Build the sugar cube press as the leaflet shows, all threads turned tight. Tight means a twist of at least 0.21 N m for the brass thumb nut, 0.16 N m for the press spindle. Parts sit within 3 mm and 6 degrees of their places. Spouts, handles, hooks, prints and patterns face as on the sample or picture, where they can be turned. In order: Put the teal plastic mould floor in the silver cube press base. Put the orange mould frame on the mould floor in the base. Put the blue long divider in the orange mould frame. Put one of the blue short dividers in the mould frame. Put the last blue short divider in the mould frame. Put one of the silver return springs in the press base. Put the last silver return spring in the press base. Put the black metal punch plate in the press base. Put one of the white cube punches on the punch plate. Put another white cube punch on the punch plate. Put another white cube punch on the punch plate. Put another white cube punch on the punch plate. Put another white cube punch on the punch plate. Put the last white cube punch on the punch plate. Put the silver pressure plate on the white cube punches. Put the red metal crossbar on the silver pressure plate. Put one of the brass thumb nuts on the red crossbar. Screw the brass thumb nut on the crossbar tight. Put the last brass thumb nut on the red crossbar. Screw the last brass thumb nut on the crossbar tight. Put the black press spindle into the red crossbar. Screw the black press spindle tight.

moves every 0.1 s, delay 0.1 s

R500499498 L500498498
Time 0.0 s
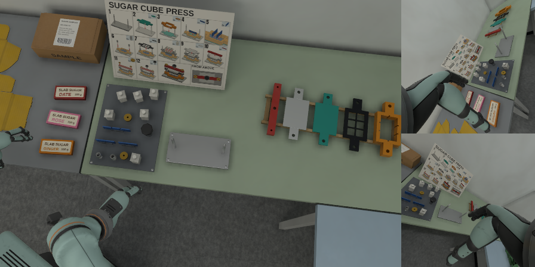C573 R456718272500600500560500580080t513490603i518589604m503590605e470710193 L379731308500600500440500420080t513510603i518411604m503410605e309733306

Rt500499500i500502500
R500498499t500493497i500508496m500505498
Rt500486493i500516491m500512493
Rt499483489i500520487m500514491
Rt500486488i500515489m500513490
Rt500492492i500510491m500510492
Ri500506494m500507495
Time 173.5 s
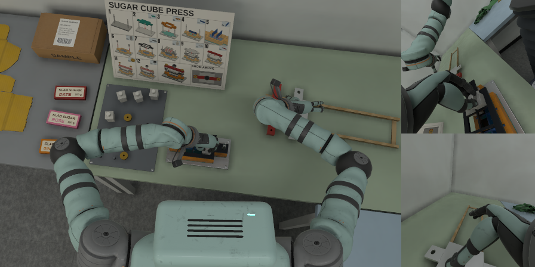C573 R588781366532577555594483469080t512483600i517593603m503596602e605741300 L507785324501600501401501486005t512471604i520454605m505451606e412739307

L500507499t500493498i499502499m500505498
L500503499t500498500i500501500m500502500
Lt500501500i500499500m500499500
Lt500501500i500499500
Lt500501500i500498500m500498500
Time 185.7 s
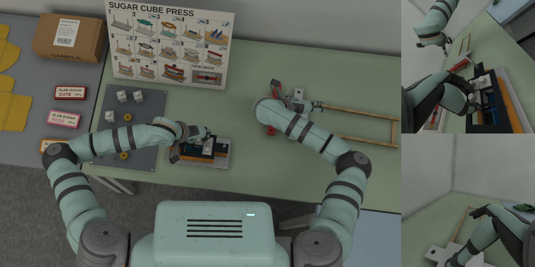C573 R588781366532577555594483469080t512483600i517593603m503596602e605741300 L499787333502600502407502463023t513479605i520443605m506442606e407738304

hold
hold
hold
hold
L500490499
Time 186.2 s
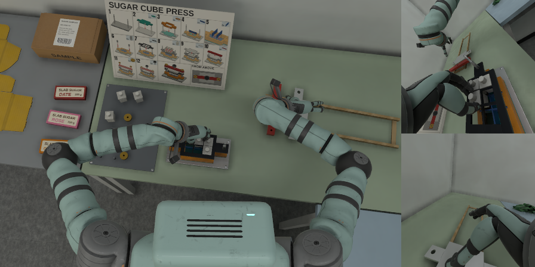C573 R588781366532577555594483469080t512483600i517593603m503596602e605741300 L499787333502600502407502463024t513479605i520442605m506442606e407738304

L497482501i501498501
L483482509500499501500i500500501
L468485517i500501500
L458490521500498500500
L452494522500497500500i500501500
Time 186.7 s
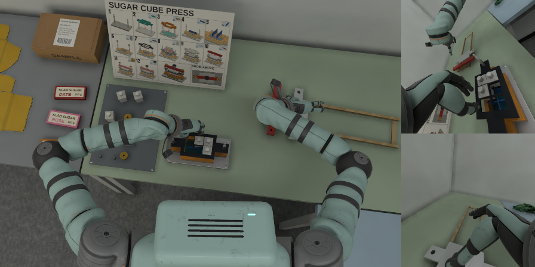C573 R588781366532577555594484469080t512483600i517593603m503596602e605741300 L490780338501600502408502461025t513479605i520441606m506442606e398730301

L450499521i500501500
L450502518499498500500
L450506515499497501500
L449508514500497501500
L449510512
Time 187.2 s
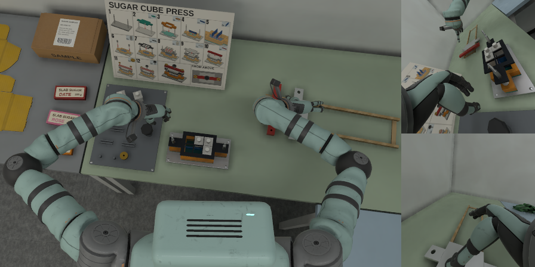C573 R588781366532577555594483469080t512483600i517593603m503596602e605741300 L462782349501600501410501457024t513479605i520442606m506442606e387724289

L450511511500498501500
L450511511500497501500
L449511511
L452510511500498501500
L457509510500498501500
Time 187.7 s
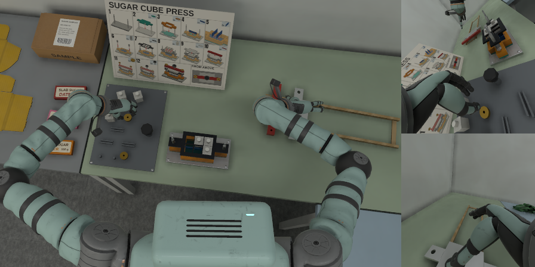C573 R588781366532577555594483469080t512483600i517593603m503596602e605741300 L433788355501600500412501453024t513479605i520442606m506442606e383726282

L468507507
L481504503500499501500
L491501502
L496499500
hold
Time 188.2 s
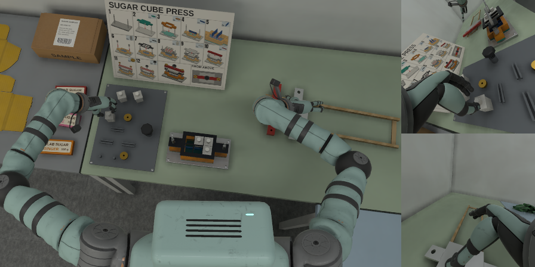C573 R588781366532577555594483469080t512483600i517593603m503596602e605741300 L420792358500600500413500451024t513479605i520442606m506442606e383727281

hold
hold
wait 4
L502498499
hold
hold
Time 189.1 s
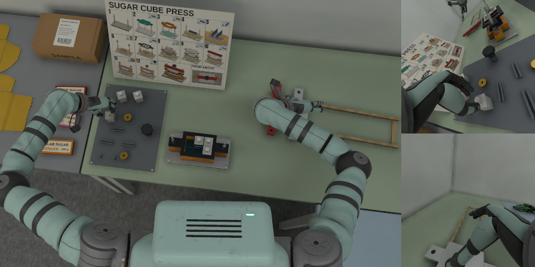C573 R588781366532577555594483469080t512483600i517593603m503596602e605741300 L420792358500600500413500451024t513479605i520442606m506442606e383727281

hold
L501504500
L502509500500499500500
L502511500
L502510499
L501505499
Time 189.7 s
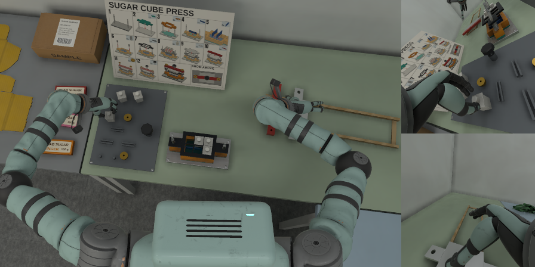C573 R588781366532577555594483469080t512483600i517593603m503596602e605741300 L421796359500600500413500451024t513479605i520442606m506442606e384731282

hold
hold
Lt500497500i500504500m500504500
Lt500494500i500506500m500506500
Li500506500m500506500
Lt499495500i500506500m500506500
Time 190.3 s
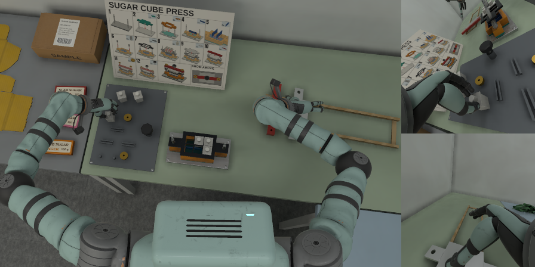C573 R588781366532577555594483469080t512483600i517593603m503596602e605741300 L421797359500600500413500451016t513476605i520447606m506447606e384731282

Lt499495500i500506500m500506500
Lt500495500i500506500m500506500
Lt500500499i500507499m500501499
Lt500496499i500502499m499503498
L500499499t501490497i499503498m499505497
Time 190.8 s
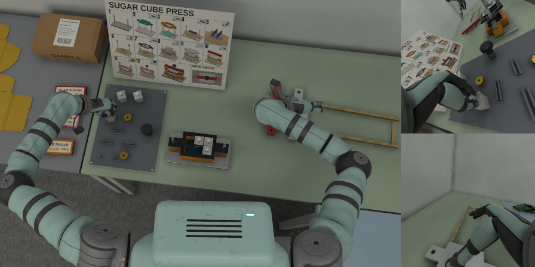C573 R588781366532577555594483469080t512483600i517593603m503596602e605741300 L421797359500600500413500451008t513474605i520454606m506451606e384731282

Lt501487497
Lt501489497i499503499m500505498
Li499504499
hold
hold
L501490499
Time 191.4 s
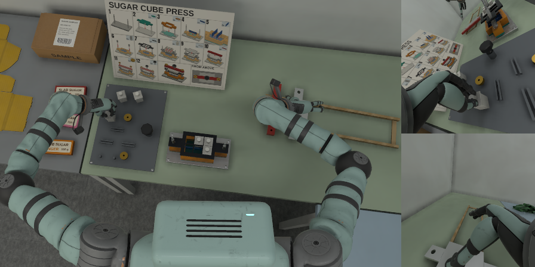C573 R588781366532577555594483469080t512483600i517593603m503596602e605741300 L421797359500600500413500450006t513472605i520453606m505452606e384731282

L502479498
L508469493e494479498
L517464487500501500500
L529469478500502500500t501489497i499505498m500506498
L540480471500503500500t501488496i499506498m500507497
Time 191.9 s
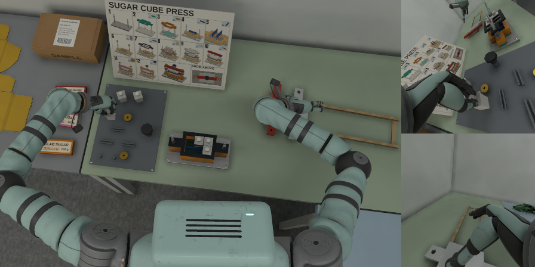C573 R588781366532577555594483469080t512483600i517593603m503596602e605741300 L426784355500600500413500451006t513472605i520453606m506451606e380720279

L544485468500504499500t501487496
L544486468499504499500i498506498
L544486468499504500500
L545486468500504500500
L545486468500504499500
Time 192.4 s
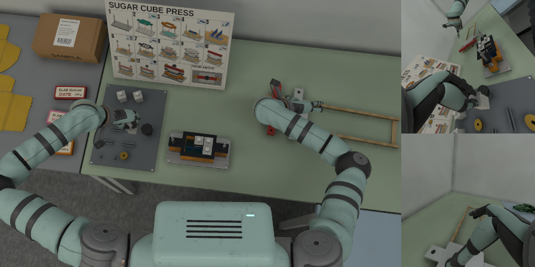C573 R588781366532577555594483469080t512483600i517593603m503596602e605741300 L450776338499600500410499457006t513471605i520454606m506451606e380716279

L545487469499503499500
L548489472499503499500
L550491477500504500500
L552494484500504500500
L553498491500503499500
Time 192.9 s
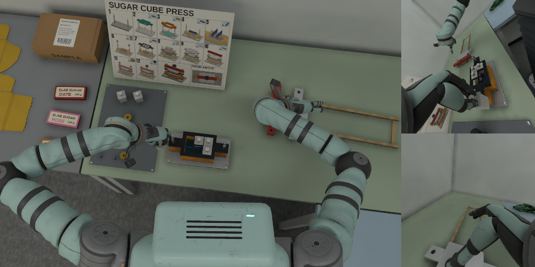C573 R588781366532577555594483469080t512483600i517593603m503596602e605741300 L476771324499600500407499463006t513471605i520454606m506451606e388721292

L552502499500503499500
L547505504500503500500
L531508504500502500500
L514509502
L504506500t501489496i499504498m499507497
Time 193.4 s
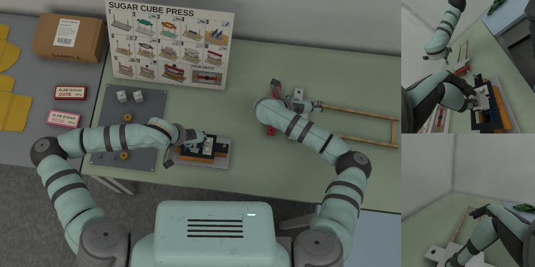C573 R588781366532577555594484469080t512483600i517593603m503596602e605741300 L499774325499600500405499468006t513471605i520454606m506451606e405730305

L500502499t501491497m499506497
L500500499
Li499504499
Lt501490497m499505498
L500499499500501500500
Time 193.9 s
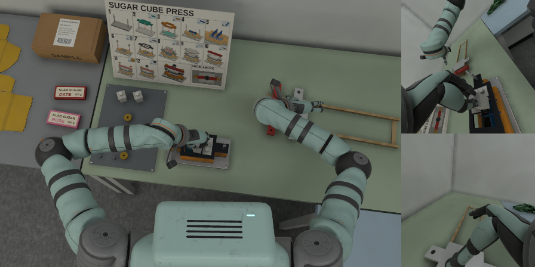C573 R588781366532577555594483469080t512483600i517593603m503596602e605741300 L499776325500600500405500468006t513472605i520454605m506452606e405731305

hold
hold
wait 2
L499499499
hold
hold
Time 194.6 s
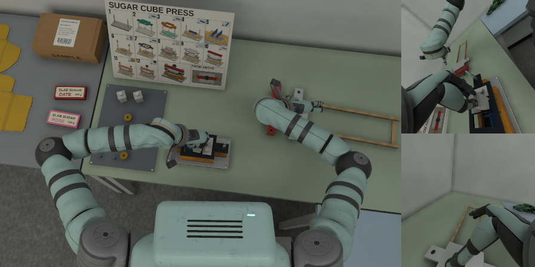C573 R588781366532577555594483469080t512483600i517593603m503596602e605741300 L499776325500600500405500469006t513472605i520454606m505452606e405731305

hold
L500500499501497499500
L500501499501495499500
L500501498501495499500
L500502498501495499500
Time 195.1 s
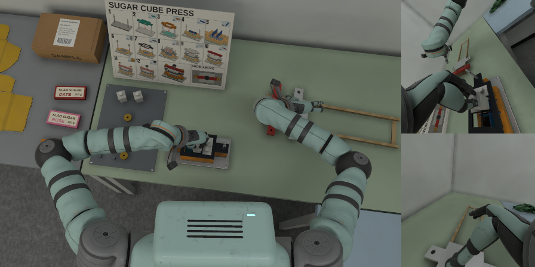C573 R588781366532577555594483469080t512483600i517593603m503596602e605741300 L499777325501600501407501463006t513472605i520454606m505452606e405733304

L500504499
L500504499
L500502499
L500500499
hold
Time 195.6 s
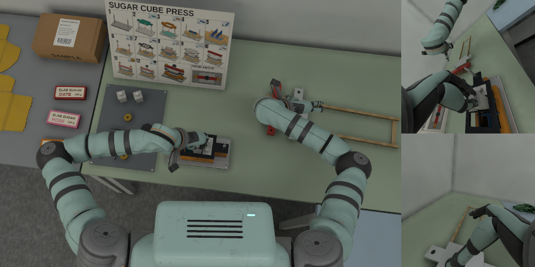C573 R588781366532577555594483469080t512483600i517593603m503596602e605741300 L499779325501600501408502461006t513472605i520454606m505452606e405735304

hold
L500503499
L500508499
L500512499
L500514499
L500512499
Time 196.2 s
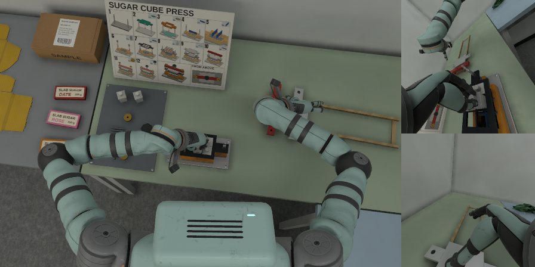C573 R588781366532577555594483469080t512483600i517593603m503596602e605741300 L499784325502600501408502461006t513472605i520454606m505452606e405738302

L500508498t500493498i499503499m500504499
L500503498t500498500i500501500m500501500
Lt500501500i500499500m500499500
Lt500501500i500499500
Lt500502500i500498500m500498500
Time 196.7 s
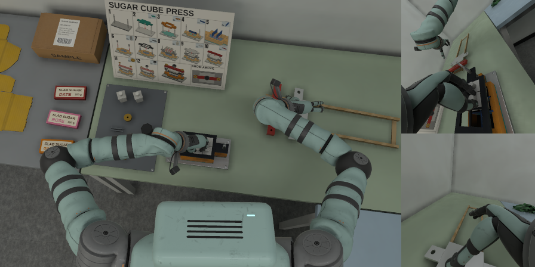C573 R588781366532577555594483469080t512483600i517593603m503596602e605741300 L499787325501600501408502461009t512473605i520453606m505450606e405740302

Lt500502500i500497500m500497500
Lt501505500i500493500m500494500
Lt501506499i500491499m500493499
Lt500504499
Li500494500
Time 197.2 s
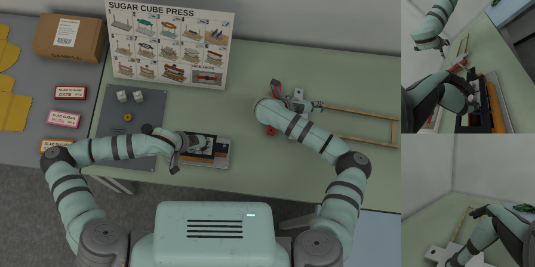C573 R588781366532577555594483469080t512483600i517593603m503596602e605741300 L499787325501600501408502461022t513479604i520446605m505443605e405740301

Li500495501
hold
Li501495501
hold
hold
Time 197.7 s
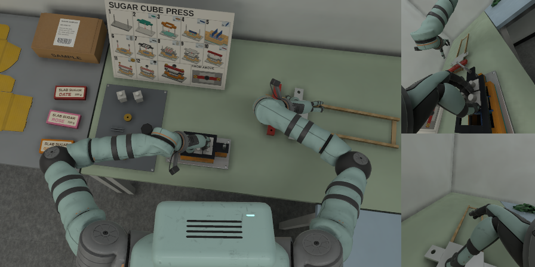C573 R588781366532577555594483469080t512483600i517593603m503596602e605741300 L499787325502600501408502461024t512479604i520444605m505442605e405740301

Li501495501
L500495499
L500487500
L494479507500498500500
L482475517500496500500i500502500
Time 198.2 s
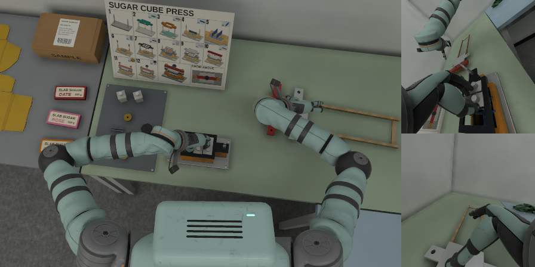C573 R588781366532577555594483469080t512483600i517593603m503596602e605741300 L498782327502600501408502460026t512479604i521439606m505442605e404736302

L472474525500495500500i500503499
L467476530500494500500
L464479534500493501500
L463484535500493501500
L463491536500493500500
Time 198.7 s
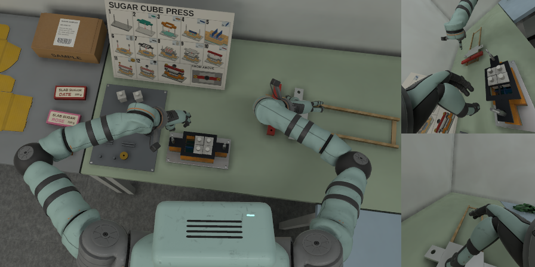C573 R588781366532577555594483469080t512483600i517593603m503596602e605741300 L480771344501600501414501450025t512480604i520442605m505442605e394723298

L462499536500493500500
L462507535500493501500
L464514534500493501500
L466521533500493501500
L468526531500493501500
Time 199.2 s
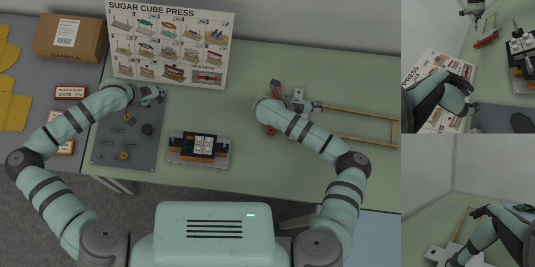C573 R588781366532577555594483469080t512483600i517593603m503596602e605741300 L459776364501600500421501439025t512480604i520442605m505442605e392724296

L470528528500494501500
L472529526501494500500
L478524521501494500500
L485517513500496501500
L492509507
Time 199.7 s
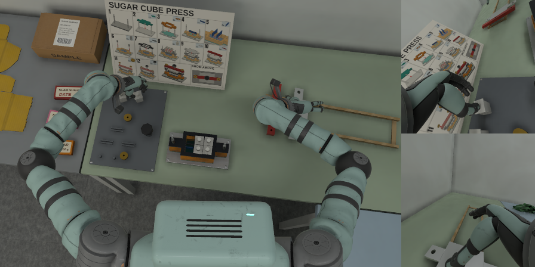C573 R588781366532577555594483469080t512483600i517593603m503596602e605741300 L445790377501600499428500431025t512480604i520442605m505442605e396732297

L497504503501499501500
hold
L500499499
hold
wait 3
L501503500
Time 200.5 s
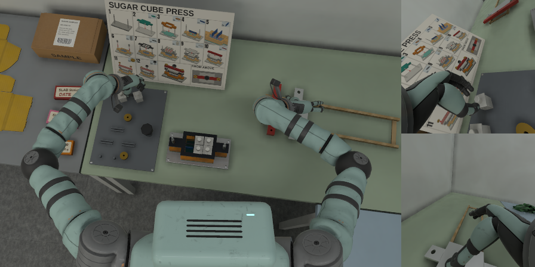C573 R588781366532577555594483469080t512483600i517593603m503596602e605741300 L444792378500600500428500430025t512480604i520442605m505442605e397732298

L501509500
L501511499
L501510499
L501505499
L501500499
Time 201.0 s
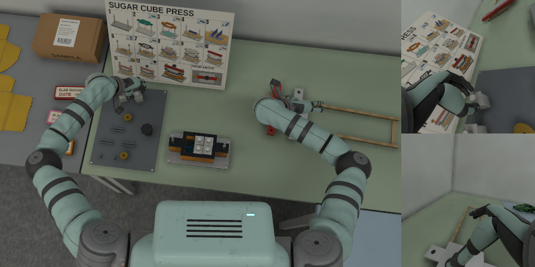C573 R588781366532577555594483469080t512483600i517593603m503596602e605741300 L444797378500600500428500430025t512480604i520442605m505442605e398736298

hold
Lt500499500i500502500m500503500
Lt500496500i500504500m500505500
hold
Li500504500m500505500
Lt500497500i500504500m500505500
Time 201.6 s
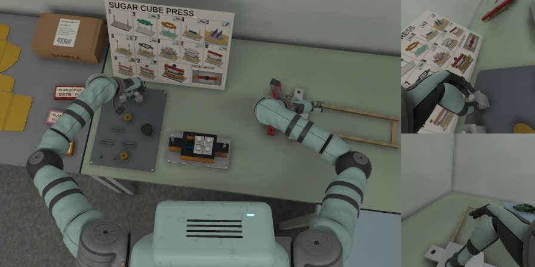C573 R588781366532577555594483469080t512483600i517593603m503596602e605741300 L444797378500600500428500430017t512476604i520446605m505447605e399736298

Li500504500m500505500
Lt500497500i499504500m500505500
Lt500497500i499504500m500505500
Lt500497500i500504500m500505500
Lt500502500i500505500m500500499
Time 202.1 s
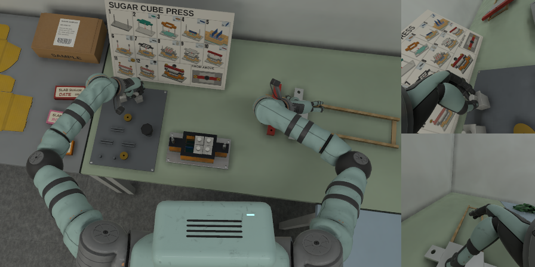C573 R588781366532577555594483469080t512483600i517593603m503596602e605741300 L444797378500600500428500430009t513474604i520452605m505454606e399736298

Lt500499500i500501500m500502499
Lt501494498i499501499m500503498
Lt501490498i499501499m500504499
Li499502499
Li499503499m500504498
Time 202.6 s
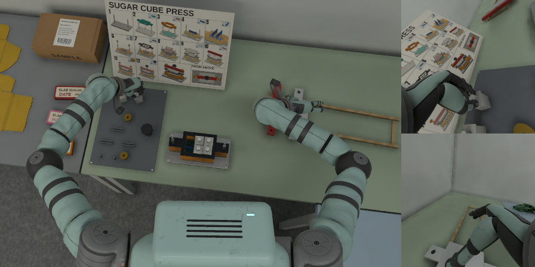C573 R588781366532577555594483469080t512483600i517593603m503596602e605741300 L444797378500600500428500430007t513473604i520452605m505454606e399736298

hold
Li500504499
hold
hold
L500490499
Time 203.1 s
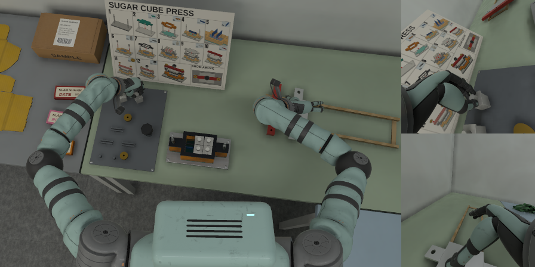C573 R588781366532577555594483469080t512483600i517593603m503596602e605741300 L444797378500600500428500430007t513473604i520452605m506454605e399736298

L501480498
L507469492500501500500
L516464484500503500500
L526470475500507500500
L534481466500510500500t500491497i499504498
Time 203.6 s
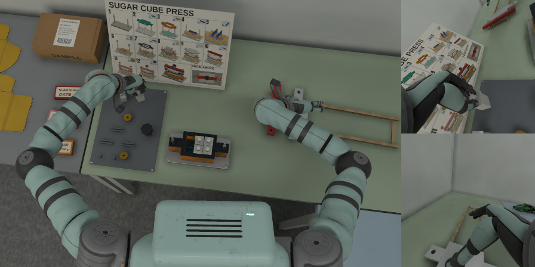C573 R588781366532577555594483469080t512483600i517593603m503596602e605741300 L451783372500600501425500434007t513473604i520452605m506454605e394728297

L539486462499511500500t500490497i498505498m499505498
L540488462499511500500t500489497
L539488462499511500500
L540488462500512499500
L540489462500512499500
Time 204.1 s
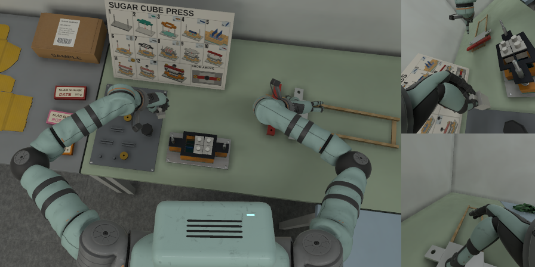C573 R588781366532577555594483469080t512483600i517593603m503596602e605741300 L472777352500600501413500451006t513472604i519452605m505455605e394726297

L540490462499511500500
L539491463499511500500
L535494467499510500500
L523500478500506499500
L511506489500503499500t500492497m500504498
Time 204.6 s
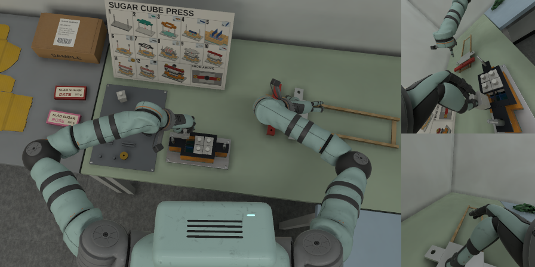C573 R588781366532577555594483469080t512483600i517593603m503596602e605741300 L491774335500600501406500467006t513472604i519452605m505455605e400728303

L504506495t500493497i500505498
L501503498t500493498i500504499m500503499
hold
hold
hold
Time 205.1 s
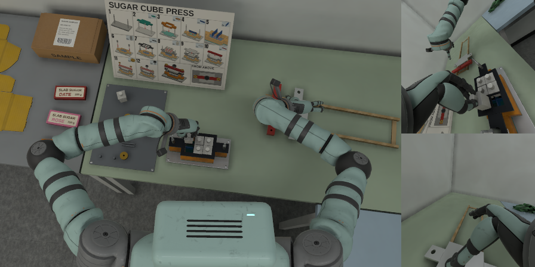C573 R588781366532577555594483469080t512483600i517593603m503596602e605741300 L492776334500600500405500468006t512472604i520452606m505454606e401729303

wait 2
L500499499501502499500
L501501499501504498500
L501502500501504498500
L501502500502503498500
L501503499
